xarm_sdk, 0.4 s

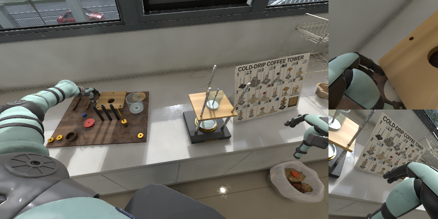R 398 -225 1054, 0 0 -100, 100 0 0, 81, tips 13 -10 103, 18 89 104, 3 90 105. L 482 668 815, 7 -17 -98, -93 -37 0, 37, tips 13 -5 104, 13 -74 105, 6 -37 62. Base. Head 22 45. Camera 122 32 1384, 58 27 -77, 37 -93 -4
right.set_servo_cartesian([398.4, -225.1, 1053.7, -180.0, -0.1, 89.9])
right.set_gripper_position(850)
right.move_thumb(12.7, -10.4, 103.3)
right.move_index(17.8, 89.0, 104.3)
right.move_middle(3.4, 89.6, 105.3)
left.set_servo_cartesian([481.7, 667.7, 814.6, -180.0, -10.3, -68.1])
left.set_gripper_position(392)
left.move_thumb(12.6, -5.4, 104.4)
left.move_index(13.0, -73.6, 105.2)
left.move_middle(5.6, -36.7, 61.9)
base.move(0.0, 0.0, 0.0)
head.move(22.1, 44.7)

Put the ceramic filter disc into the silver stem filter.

right.set_servo_cartesian([398.1, -225.2, 1053.8, -180.0, -0.2, 89.9])
right.move_thumb(12.6, -10.3, 103.3)
left.set_servo_cartesian([481.8, 667.1, 800.3, -180.0, -10.2, -68.0])
left.set_gripper_position(390)
left.move_thumb(12.6, -5.3, 104.4)
left.move_index(13.0, -73.8, 105.2)
left.move_middle(5.6, -36.7, 61.2)
base.move(0.0, -0.1, 0.0)
